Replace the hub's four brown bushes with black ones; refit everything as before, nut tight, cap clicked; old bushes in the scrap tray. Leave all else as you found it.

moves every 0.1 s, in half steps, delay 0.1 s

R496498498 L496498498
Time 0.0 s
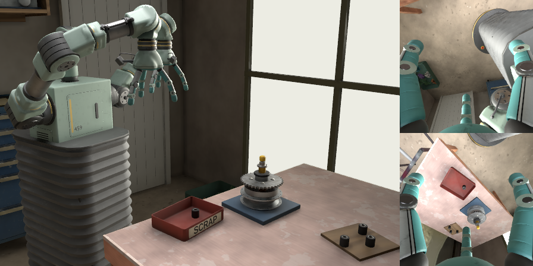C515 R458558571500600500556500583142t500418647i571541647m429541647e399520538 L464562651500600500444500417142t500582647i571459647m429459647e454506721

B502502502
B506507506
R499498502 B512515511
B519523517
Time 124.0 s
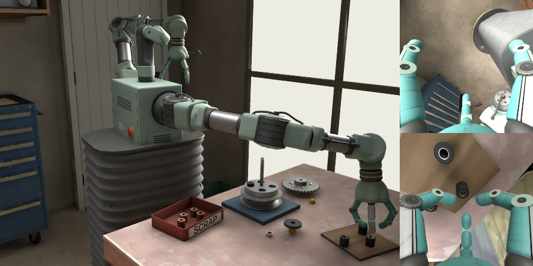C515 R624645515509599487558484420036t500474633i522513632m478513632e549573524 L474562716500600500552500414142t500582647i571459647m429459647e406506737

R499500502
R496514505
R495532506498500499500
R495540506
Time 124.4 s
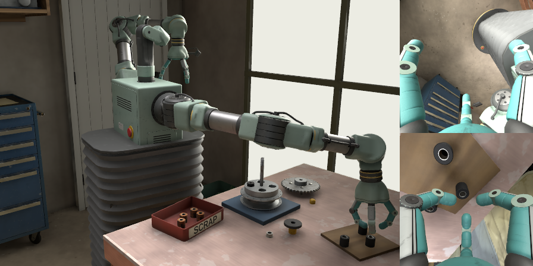C515 R624646515509599487557484420036t500474633i522513632m478513632e549574524 L474562716500600500552500414142t500582647i571459647m429459647e406506736

R496540505
R497524503
hold
R497498501
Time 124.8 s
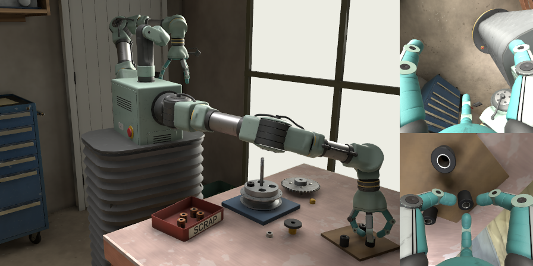C515 R624653516510599486557483420036t500474633i522513632m478513632e550576525 L474562716500600500552500414142t500582647i571459647m429459647e406506736

R497496501t500506500i497498500m503498500
Rt500513500i490494500m510494500
hold
Rt500500499i498499499m502499499
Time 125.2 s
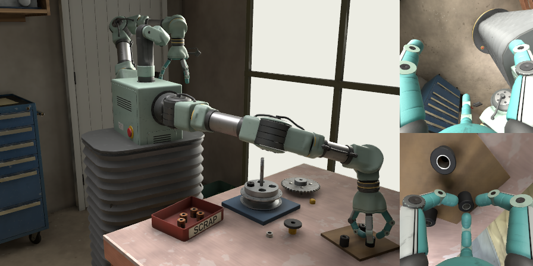C515 R624654516510599486557483420028t500479633i520511633m481511632e550577525 L474562716500600500552500414142t500582647i571459647m429459647e406506736

Rt500504495i493496494m507496494
Rt500510491i485491487m515491487
R497496501t500515490i481489485m519489485
R497490501i482490486m517490487
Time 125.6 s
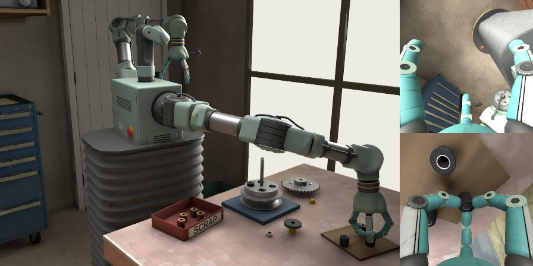C515 R624654516510599486557483420020t500482632i516509631m485509631e550577525 L474562716500600500552500414142t500582647i571459647m429459647e406506736

R495482502
R489466510500504500500t500514489
R476450524500508500500
R457438546500512500500
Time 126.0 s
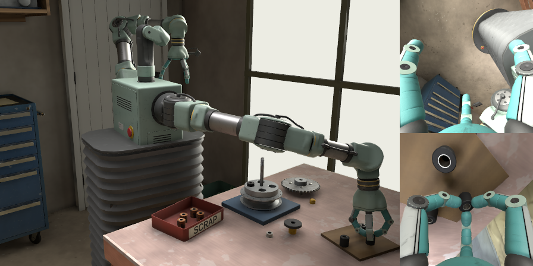C515 R624651516510599486557483420019t500482632i516509631m485509631e549576524 L474562716500600500552500414142t500582647i571459647m429459647e406506736

R437434566502516501500
R424436580502518501500
R419440586502518501500
R418444588500518500500
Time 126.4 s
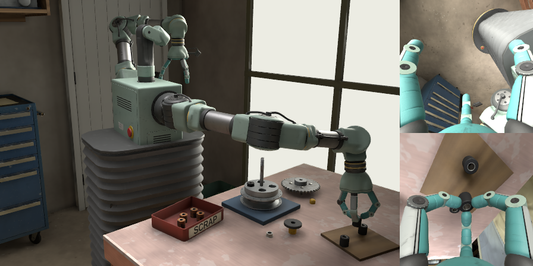C515 R614641527508599486550484415019t500483632i516509631m485509631e542572517 L474562716500600500552500414142t500582647i571459647m429459647e406506736

R417444590500518500500
R417446590501520503500
R417444590501520503500
R418446588501520503500
